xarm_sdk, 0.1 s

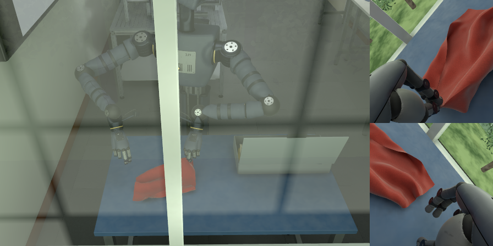R 531 -162 106, -2 -1 -100, 81 59 -2, 40, tips 15 19 124, 24 74 125, 6 75 125, -10 40 67, -21 39 59. L 447 121 93, 0 0 -100, -100 5 0, 0, tips 12 -40 124, 23 -45 124, 7 -50 126, -10 -43 56, -22 -42 51. Base. Camera 1681 477 1272, -76 -23 -60, -28 96 -2
right.set_servo_cartesian([530.8, -162.5, 106.4, -179.0, -0.1, 125.9])
right.set_gripper_position(358)
right.move_thumb(15.3, 19.1, 123.9)
right.move_index(23.5, 74.3, 125.1)
right.move_middle(5.9, 74.6, 124.8)
right.move_ring(-10.0, 40.2, 66.6)
right.move_little(-21.3, 39.3, 59.3)
left.set_servo_cartesian([446.8, 121.0, 92.9, 179.8, 0.1, -92.6])
left.set_gripper_position(0)
left.move_thumb(12.4, -40.1, 124.5)
left.move_index(22.7, -45.1, 123.9)
left.move_middle(7.3, -49.6, 126.4)
left.move_ring(-10.0, -43.0, 55.8)
left.move_little(-21.9, -41.8, 51.0)
base.move(0.0, 0.0, 0.0)

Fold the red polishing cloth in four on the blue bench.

right.set_servo_cartesian([537.1, -135.5, 87.2, -179.0, -0.1, 126.9])
right.set_gripper_position(356)
right.move_thumb(15.4, 18.8, 124.0)
right.move_index(23.5, 74.4, 125.1)
right.move_middle(5.9, 74.0, 124.9)
right.move_ring(-9.8, 40.3, 66.3)
right.move_little(-20.9, 38.8, 58.6)
left.set_servo_cartesian([446.5, 120.9, 92.9, 179.7, 0.1, -92.7])
left.move_thumb(18.5, -70.0, 110.3)
left.move_index(18.6, -33.3, 118.2)
left.move_middle(4.3, -34.2, 117.4)
left.move_ring(-10.1, -43.3, 55.7)
left.move_little(-21.5, -41.8, 51.0)
